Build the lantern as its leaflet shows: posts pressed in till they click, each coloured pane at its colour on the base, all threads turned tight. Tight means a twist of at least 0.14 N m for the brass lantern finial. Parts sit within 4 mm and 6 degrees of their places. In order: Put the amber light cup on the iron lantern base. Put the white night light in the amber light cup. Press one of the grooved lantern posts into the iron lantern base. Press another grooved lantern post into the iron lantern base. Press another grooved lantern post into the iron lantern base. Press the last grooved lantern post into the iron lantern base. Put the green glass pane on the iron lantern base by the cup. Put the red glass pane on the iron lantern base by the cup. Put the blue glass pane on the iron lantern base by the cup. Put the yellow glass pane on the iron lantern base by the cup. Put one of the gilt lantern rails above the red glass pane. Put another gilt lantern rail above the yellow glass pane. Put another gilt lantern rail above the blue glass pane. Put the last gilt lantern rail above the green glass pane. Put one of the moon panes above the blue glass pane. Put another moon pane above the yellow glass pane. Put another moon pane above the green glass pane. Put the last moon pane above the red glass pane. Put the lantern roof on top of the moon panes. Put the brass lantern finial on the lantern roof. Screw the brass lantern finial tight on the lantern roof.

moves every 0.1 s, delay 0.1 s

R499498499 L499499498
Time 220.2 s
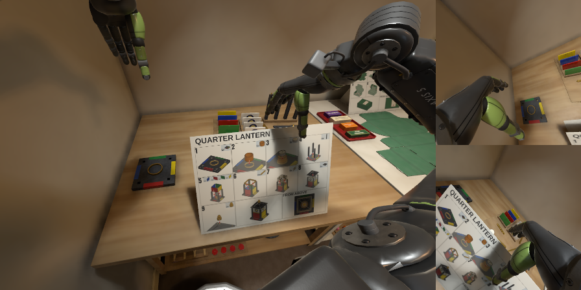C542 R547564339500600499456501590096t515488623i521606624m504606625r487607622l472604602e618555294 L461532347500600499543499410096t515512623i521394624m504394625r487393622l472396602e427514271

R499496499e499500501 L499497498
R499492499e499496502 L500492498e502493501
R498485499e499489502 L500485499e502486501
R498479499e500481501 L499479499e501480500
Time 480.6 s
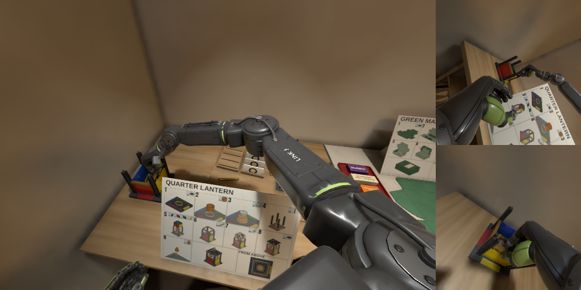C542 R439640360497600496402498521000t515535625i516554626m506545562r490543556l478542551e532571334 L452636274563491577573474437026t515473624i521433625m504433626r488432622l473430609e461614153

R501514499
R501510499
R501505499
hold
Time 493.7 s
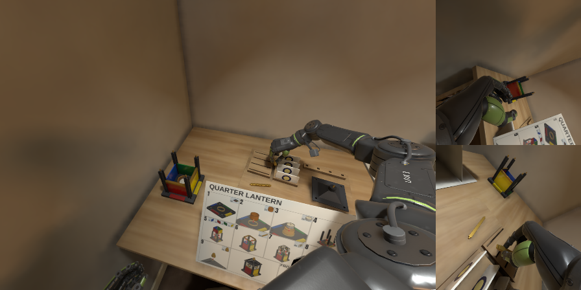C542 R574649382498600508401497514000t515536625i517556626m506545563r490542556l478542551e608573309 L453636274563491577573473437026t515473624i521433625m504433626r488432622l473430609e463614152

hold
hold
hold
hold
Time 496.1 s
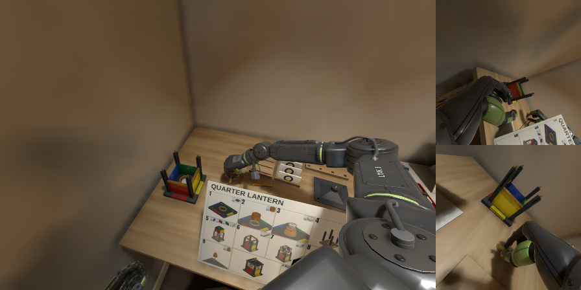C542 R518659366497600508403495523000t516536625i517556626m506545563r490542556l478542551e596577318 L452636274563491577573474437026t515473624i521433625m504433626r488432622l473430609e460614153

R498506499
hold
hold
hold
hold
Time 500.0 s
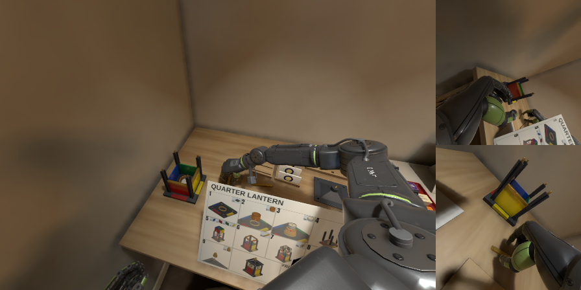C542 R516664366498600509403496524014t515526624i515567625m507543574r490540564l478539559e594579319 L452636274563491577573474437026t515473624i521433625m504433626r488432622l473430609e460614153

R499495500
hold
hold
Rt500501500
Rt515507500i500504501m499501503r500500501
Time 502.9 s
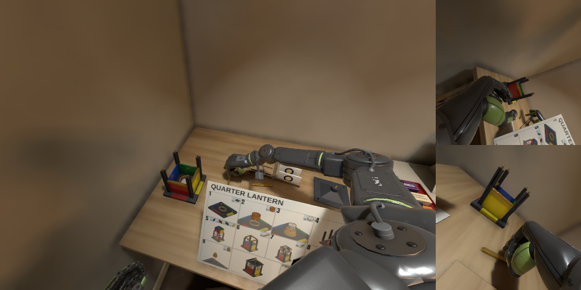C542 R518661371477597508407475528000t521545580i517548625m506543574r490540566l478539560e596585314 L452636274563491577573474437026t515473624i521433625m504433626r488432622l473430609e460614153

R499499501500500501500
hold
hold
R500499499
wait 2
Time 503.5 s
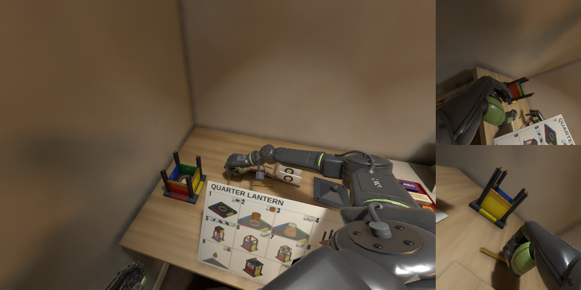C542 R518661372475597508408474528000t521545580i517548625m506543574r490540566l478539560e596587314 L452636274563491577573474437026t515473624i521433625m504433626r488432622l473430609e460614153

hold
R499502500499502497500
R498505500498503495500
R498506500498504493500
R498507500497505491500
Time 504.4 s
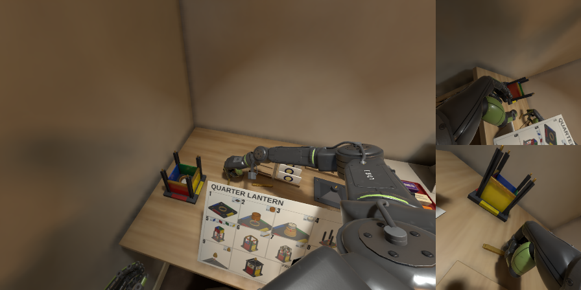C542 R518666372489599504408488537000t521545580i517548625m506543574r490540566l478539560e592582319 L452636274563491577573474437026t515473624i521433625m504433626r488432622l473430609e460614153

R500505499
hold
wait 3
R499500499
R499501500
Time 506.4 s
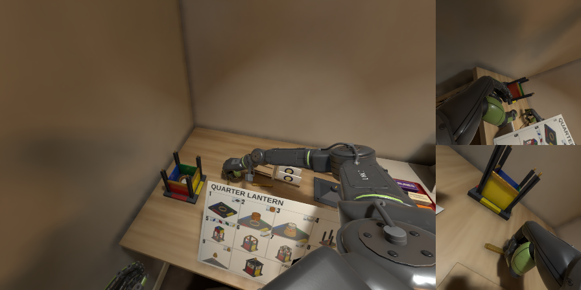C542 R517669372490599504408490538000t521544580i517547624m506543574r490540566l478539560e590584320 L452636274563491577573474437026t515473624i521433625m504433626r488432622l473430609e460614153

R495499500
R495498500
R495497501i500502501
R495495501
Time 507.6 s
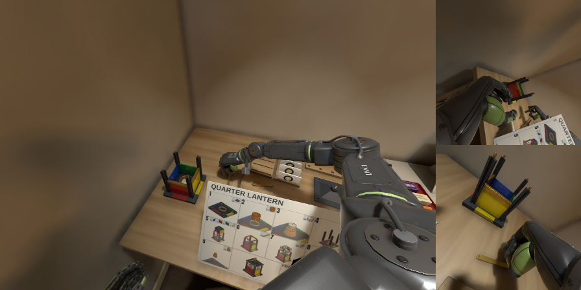C542 R513660373490599504408490538000t521544580i518548625m506543574r490540566l478539560e590579321 L452636274563491577573474437026t515473624i521433625m504433626r488432622l473430609e460614153

hold
R499499500e498494503
Re496488506
Re495485507
R499499499e494486507
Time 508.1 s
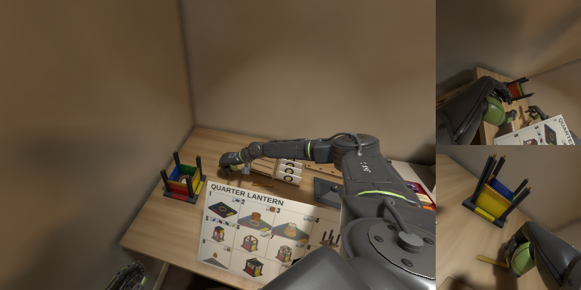C542 R513660373490599504408489538000t521544580i518548625m506543574r490540566l478539560e589576323 L452636274563491577573474437026t515473624i521433625m504433626r488432622l473430609e460614153

Re494487506
R499499499e493488506
Re494489505
Re494490505
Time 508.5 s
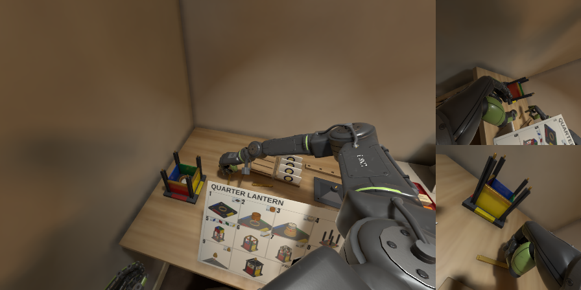C542 R513660373490599504408490538000t521544580i518548625m506543574r490540566l478539560e587571325 L452636274563491577573474437026t515473624i521433625m504433626r488432622l473430609e460614153

Re495492504
hold
hold
hold
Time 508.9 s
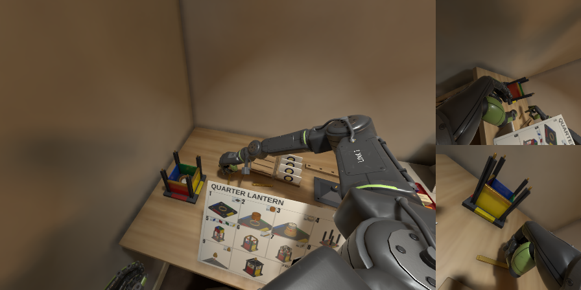C542 R513660373490599504408490538000t521544580i518548625m506543574r490540566l478539560e585567327 L452636274563491577573474437026t515473624i521433625m504433626r488432622l473430609e460614153

R502502499500500502500
R504505498501499504500
R507507498502499505500
R509507499503499506500
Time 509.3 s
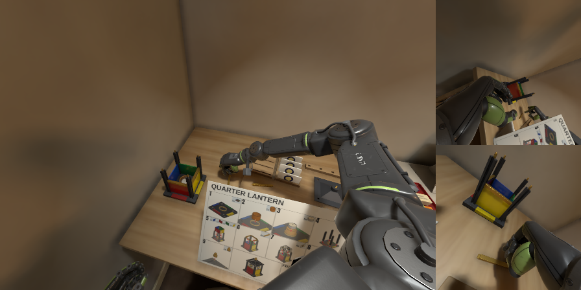C542 R514661373488599505408487537000t521544580i518548625m506543574r490540566l478539560e587571325 L452636274563491577573474437026t515473624i521433625m504433626r488432622l473430609e460614153

R510508499503499507500
R510508499503499507500
R508506499502500505500
R506504499502500504500e507515489
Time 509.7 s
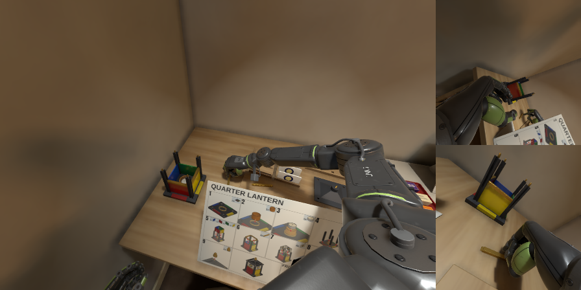C542 R517665373478597508409476535000t521544580i518548625m506543574r490540566l478539560e593581319 L452636274563492577573474437026t515473624i521433625m504433626r488432622l473430609e460614153

Re504511492
hold
hold
hold
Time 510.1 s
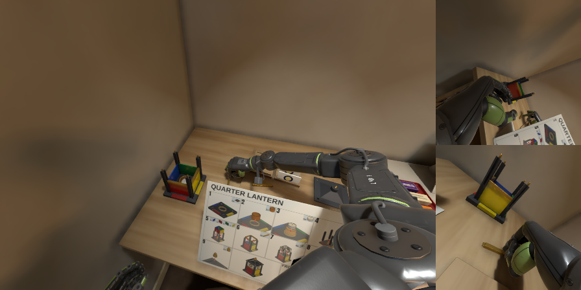C542 R519667373474596510410472534000t521544580i518548625m506543574r490540566l478539560e595585316 L452636274563491577573474437026t515473624i521433625m504433626r488432622l473430609e460614153

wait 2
R499502499
R499505499
R499506499
R499505499e499508497
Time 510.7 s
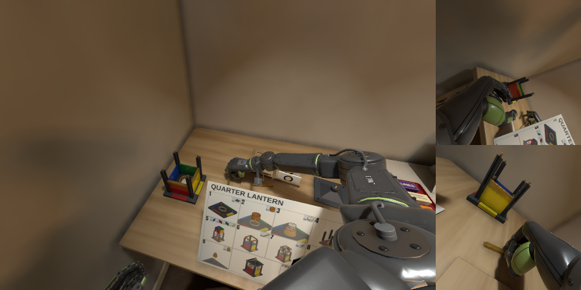C542 R519668373474596510410472534000t521544580i518548625m506543574r490540566l478539560e594586315 L452636274563491577573474437026t515473624i521433625m504433626r488432622l473430609e460614153

R499503499
hold
hold
Ri499500500
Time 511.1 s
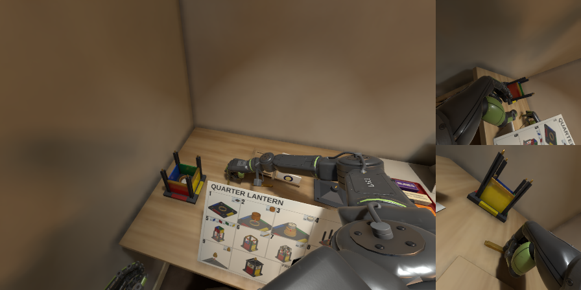C542 R519669373474596510410472534000t521544580i517548625m506543574r490540566l478539560e594588315 L452636274563491577573474437026t515473624i521433625m504433626r488432622l473430609e460614153

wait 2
R499501500
R497501500
R496502500
R496502500e498506499
R496502500e498506498
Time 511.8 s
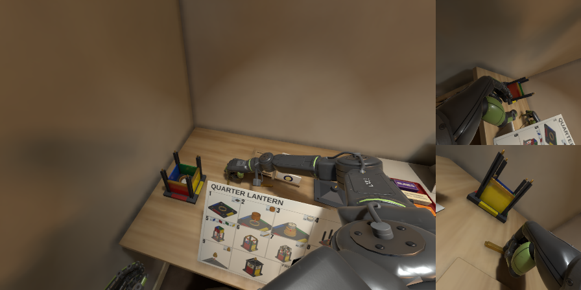C542 R518669373474596510410472534000t521544580i517547624m506543574r490540566l478539560e594588315 L452636274563491577573474437026t515473624i521433625m504433626r488432622l473430609e460614153

R495501500e498505499
R495501500e497504500
R495501500e497504500
R495501500i499502500
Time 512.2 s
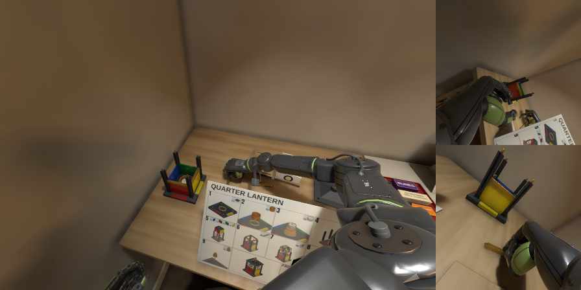C542 R516669373474596510410472534000t521544580i517547624m506543574r490540566l478539560e593590315 L452636274563491577573474437026t515473624i521433625m504433626r488432622l473430609e460614153

R495501500
R495498501500501500500
R495495501i499503501
R495489500i500502501
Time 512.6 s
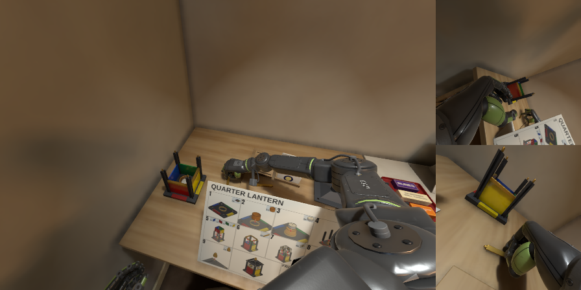C542 R514670373474596510410473535000t521544580i517547624m506543574r490540566l478539560e592591315 L452636274563491577573474437026t515473624i521433625m504433626r488432622l473430609e460614153

R496485500
R498481500i500499500
R499480499
R499485499
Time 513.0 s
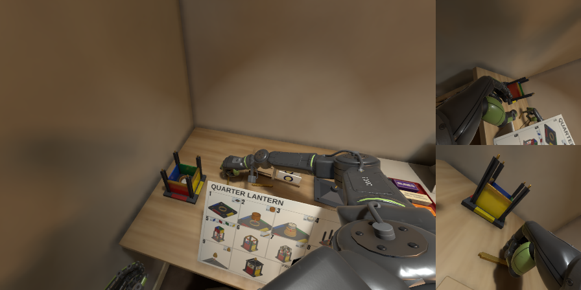C542 R513665374474596510411472535000t521545580i517549625m506543574r490540566l478539560e593587316 L452636274563491577573474437026t515473624i521433625m504433626r488432622l473430609e460614153

hold
hold
hold
hold
Rt499500502i499504501
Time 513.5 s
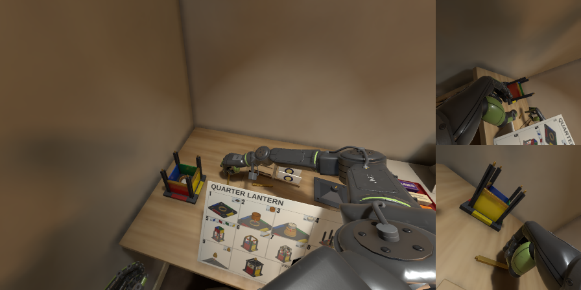C542 R513661374474596510411472535000t521544580i517547624m506543574r490540566l478539560e594585316 L452636274563491577573474437026t515473624i521433625m504433626r488432622l473430609e460614153

Rt499498517i498518504
Rt497482538i497534504
Rt494454541i496551499
Rt495449527i499541498l501500500
Rt497461508i501530495
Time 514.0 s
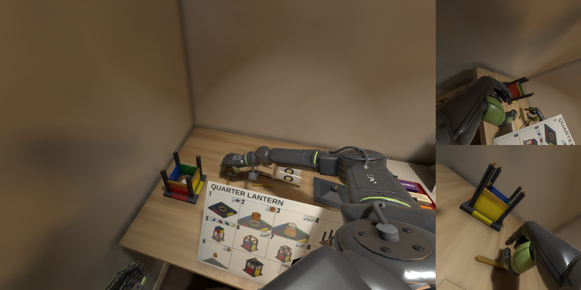C542 R513661374474596510411472535015t518529616i514575629m506543574r490540566l478539560e594585316 L452636274563491577573474437026t515473624i521433625m504433626r488432622l473430609e460614153

Rt499481498
hold
hold
hold
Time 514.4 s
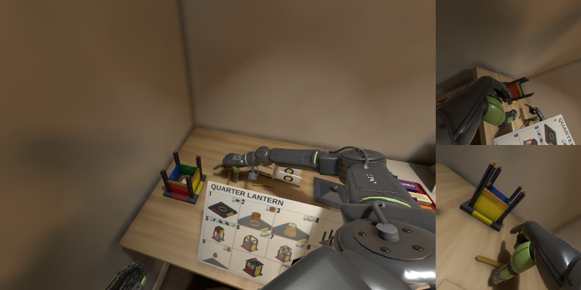C542 R513661374474596510411472535071t515489623i515605624m506543574r490540566l479539560e594585316 L452636274563491577573474437026t515473624i521433625m504433626r488432622l473430609e460614153

R500498499500499498500t500511501i499484501
R501498499501498495500
R501497498502496492500t500514501i500486501
R501496497503495491500t500512500i500488500
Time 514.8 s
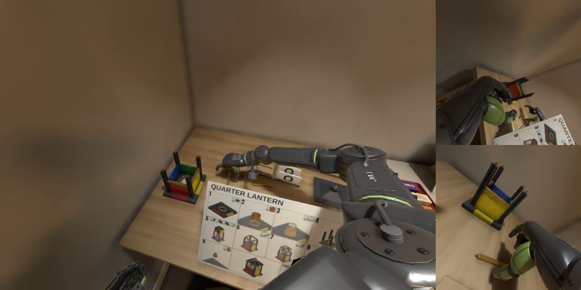C542 R514661373479597510409477533053t515498624i515590625m506543574r490540566l479539560e594583317 L452636274563491577573474437026t515473624i521433625m504433626r488432622l473430609e460614153

R502496497504495489500t500512500i500487500e496477510
R504496497504495488500t500512500i500489500
R503496497503495488500t500511500i500488500
R502497497502496490500t500510500i500488500
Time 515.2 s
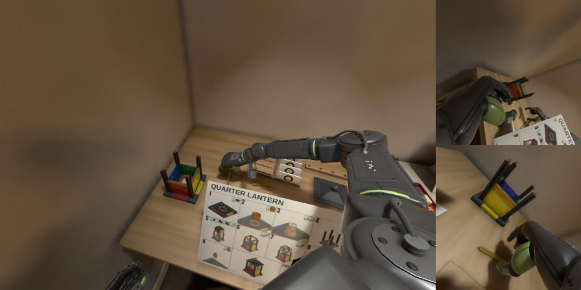C542 R516659372494599514403491524033t515512625i515577625m506543574r490540566l479539560e592574321 L452636274563491577573474437026t515473624i521433625m504433626r488432622l473430609e460614153

R502497498502497493500t500509500i500489500
R501498498502498495500t500509500i500494500
R500499499501499497500t500503500i500498500
Rt501504499i501494499m500500499r500500499l500501499
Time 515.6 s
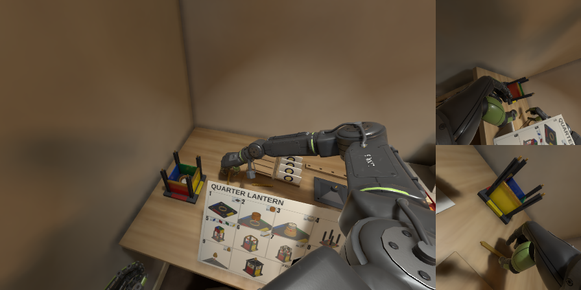C542 R517659372503598517402500520016t515523625i515565626m506543574r490540566l479539560e590570324 L452636274563491577573474437026t515473624i521433625m504433626r488432622l473430609e460614153

Rt500504500i500499500m499500500r500501500l500501500
Rt500504499i500496499m499500500
Rt500509498i501493498m500500498r500500498l501500498
Rt500502500i500502500m500500501r500499500l501500500
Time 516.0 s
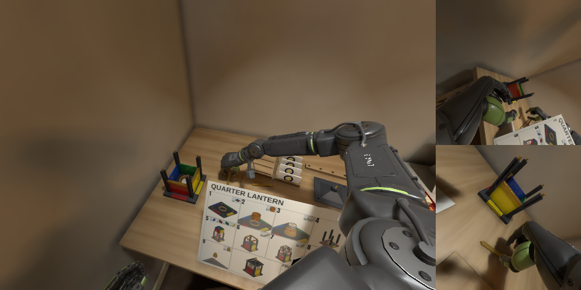C542 R517659372504598517402500520011t515527624i515563625m506543574r490541566l478539559e590569324 L452636274563491577573474437026t515473624i521433625m504433626r488432622l473430609e460614153

hold
Rr500500501
hold
hold
hold
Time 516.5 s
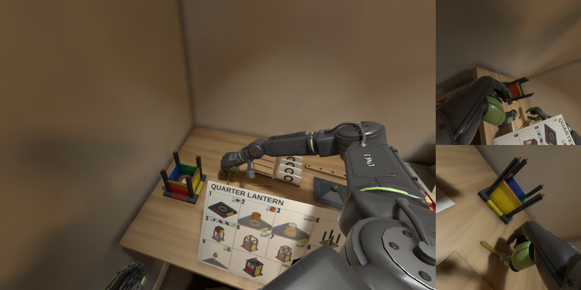C542 R517659372504598517402500520010t515529624i516564625m506543575r490540566l479539559e590569324 L452636274563491577573474437026t515473624i521433625m504433626r488432622l473430609e460614153

R499499499
hold
R499499499
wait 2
R499507499
R499515500500499500500
R500520500
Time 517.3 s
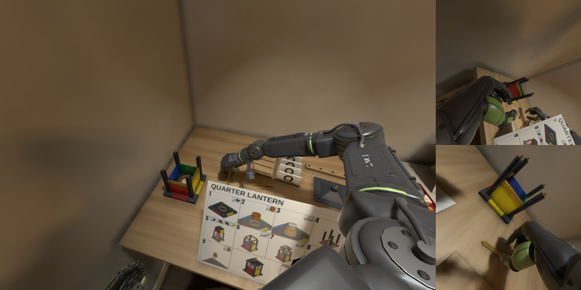C542 R517661372504598517402500520010t515529624i516564625m506543575r490540566l479539559e590570324 L452636274563491577573474437026t515473624i521433625m504433626r488432622l473430609e460614153

R499520500
R500518499
R499514499
R499507499
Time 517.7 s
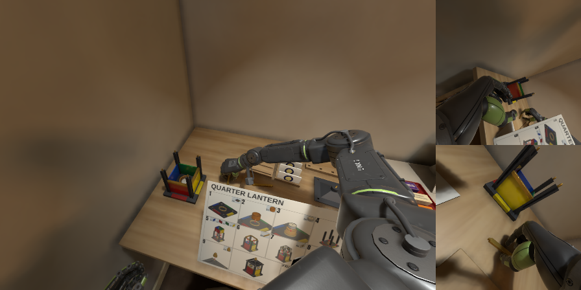C542 R517670372503599517402500520010t515529624i516564625m506543575r490540566l479539559e587576324 L452636274563491577573474437026t515473624i521433625m504433626r488432622l473430609e460614153

R499501500
hold
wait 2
Rt500505500i500496500
hold
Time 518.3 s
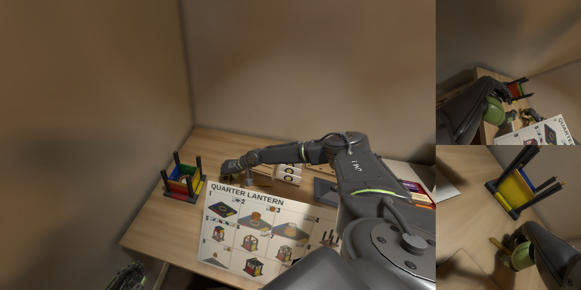C542 R517671372503598517402500519010t515529624i516564625m506543575r490540566l479539559e586577324 L452636274563491577573474437026t515473624i521433625m504433626r488432622l473430609e460614153

Rt500505500i500496500
Rt500505500i500495500
Rt500505500
Rt500506500i500495500
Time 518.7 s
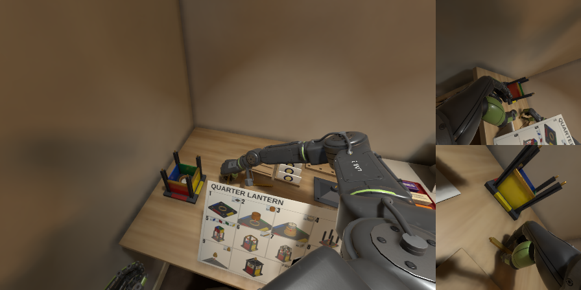C542 R517671372504598517402500520003t515533625i516559626m506543575r490540566l479539559e586577324 L452636274563491577573474437026t515473624i521433625m504433626r488432622l473430609e460614153

Rt501506499i501495500
Rt500503499i500498500
R500501499t501509497i501493497m500500498r500500499
Rt501515495i502487495m501500497r500500497l500500497
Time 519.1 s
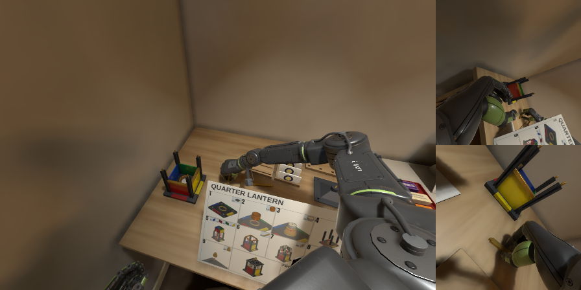C542 R517670372503598517402500519000t515535625i516556626m506543575r490540566l479539559e586577324 L452636274563491577573474437026t515473624i521433625m504433626r488432622l473430609e460614153

Rt502519493i503483493
Rm500500497r500500497
R500496499m500500497r500500497l501501498
R500487499i503483493m500500497l501501498
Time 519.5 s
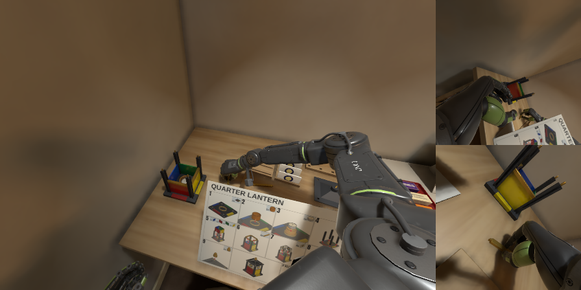C542 R517671372503598517402500519000t514537624i516556626m506544571r490540563l479540556e586577324 L452636274563491577573474437026t515473624i521433625m504433626r488432622l473430609e460614153

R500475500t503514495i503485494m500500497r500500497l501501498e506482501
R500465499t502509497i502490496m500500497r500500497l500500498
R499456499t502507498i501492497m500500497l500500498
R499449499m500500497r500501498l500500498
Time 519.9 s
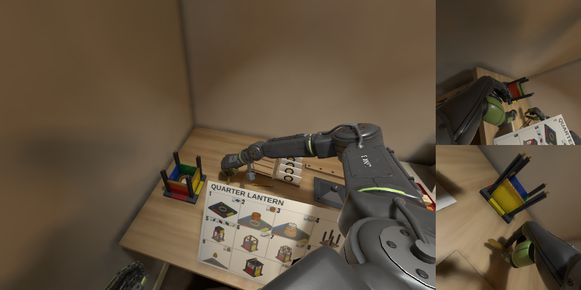C542 R517659372503598517402500520000t515536624i517556625m506544567r490540559l479541554e589571324 L452636274563491577573474437026t515473624i521433625m504433626r488432622l473430609e460614153

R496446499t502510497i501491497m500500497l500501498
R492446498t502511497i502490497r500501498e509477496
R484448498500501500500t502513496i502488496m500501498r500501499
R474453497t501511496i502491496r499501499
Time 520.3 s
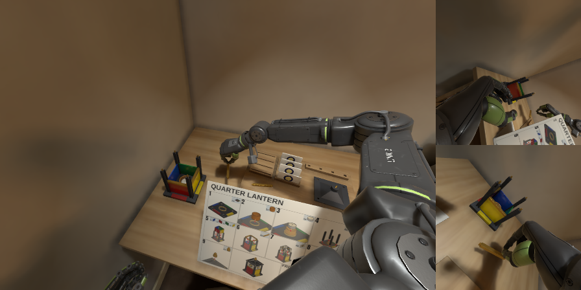C542 R516639372503598517402500520000t516540623i517552624m507544564r490541558l479541552e595561321 L452636274563491577573474437026t515473624i521433625m504433626r488432622l473430609e460614153

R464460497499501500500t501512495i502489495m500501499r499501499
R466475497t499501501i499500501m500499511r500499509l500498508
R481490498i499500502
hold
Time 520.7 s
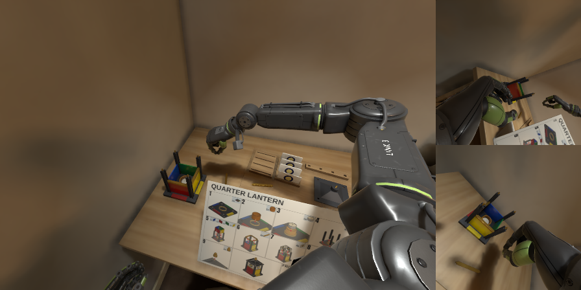C542 R502622371504599517402500521000t515541624i517553625m507543569r490540561l478540555e589555325 L452636274563491577573474437026t515473624i521433625m504433626r488432622l473430609e461614153

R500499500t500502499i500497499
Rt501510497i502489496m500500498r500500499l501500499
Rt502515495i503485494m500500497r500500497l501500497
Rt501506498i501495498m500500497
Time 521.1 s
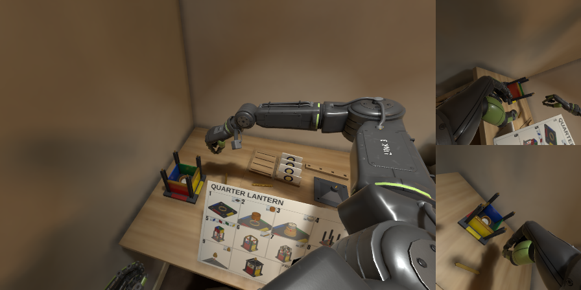C542 R502622371504599517402500521000t515540624i517552625m507544574r490540566l478539559e588555326 L452636274563491577573474437026t515473624i521433625m504433626r488432622l473430609e460614153

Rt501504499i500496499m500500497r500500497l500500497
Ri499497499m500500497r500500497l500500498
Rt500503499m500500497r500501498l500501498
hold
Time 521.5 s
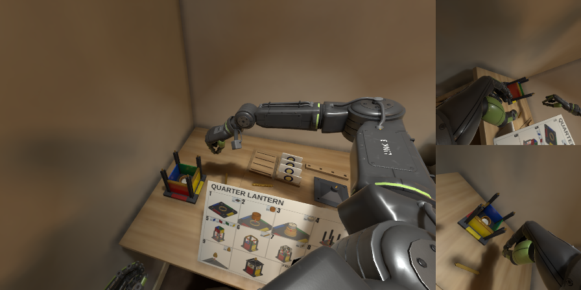C542 R502622371503599517402500521000t515541624i516552626m507544569r490540561l479539555e588555326 L452636274563491577573474437026t515473624i521433625m504433626r488432622l473430609e460614153

hold
Ri501496499
hold
Rt501501499i501501500
Rt500487502i498517503m500500501l500500501
Rt500471503i498533503m500500504r500500502
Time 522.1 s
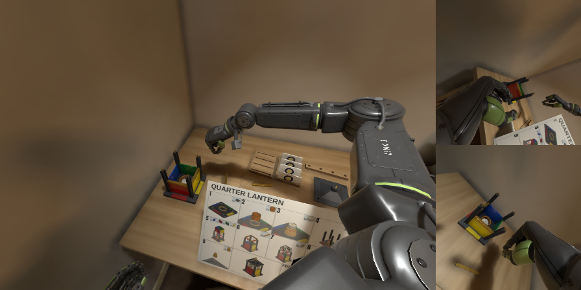C542 R502622371503599517402500521000t514540624i517552626m507544568r490541561l479540554e588555326 L452636274563491577573474437026t515473624i521433625m504433626r488432622l473430609e460614153

Rt500457501i498544499m500500505r500499504l500500502
Rt501459497i500538495m500500505r500499505
Rt501472495m500500502r500499503l500500502
Rm500500502r499500502
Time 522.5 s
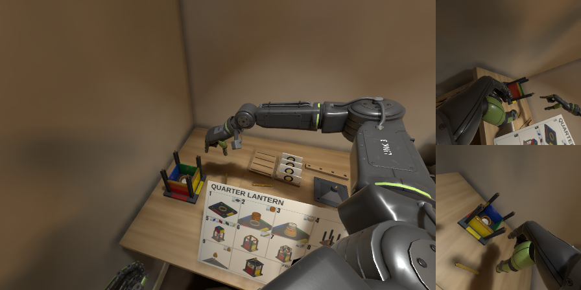C542 R502622371503599517402500521053t515501626i515593627m507543573r491540564l479540556e588555326 L452636274563491577573474437026t515473624i521433625m504433626r488432622l473430609e460614153

Rt500495499l500500502
hold
hold
R502506499499500500500t500503501i500498501l501499501
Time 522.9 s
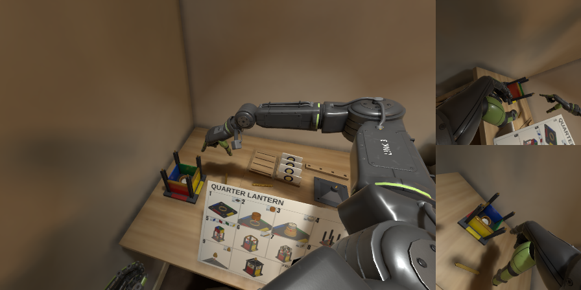C542 R502622371503599517402500521072t515487623i515604624m507543575r490540566l478540558e588555326 L452636274563491577573474437026t515473624i521433625m504433626r488432622l473430609e460614153

R504515499498499500500t500514502i500488501
R507524498497498500500
R509530498497498501500t500512500i500488496
R511537498496498501500t500507496i500489488
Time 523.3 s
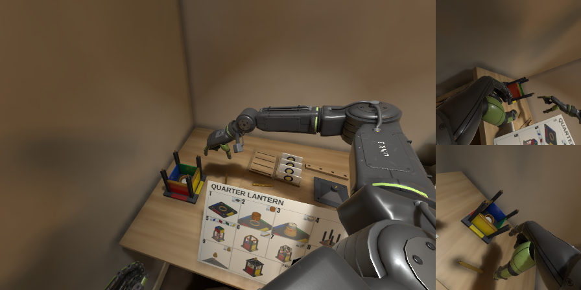C542 R504628371503599514402500520055t515498625i515593626m507543575r490540566l479540559e589558326 L452636274563491577573474437026t515473624i521433625m504433626r488432622l473430609e460614153

R513543497495498501500t500509490i501487482
R513545497495498501500t501512483i501490486
R513542497495498501500i501490493e496520500
R511537497496498500500t501511491i501490499
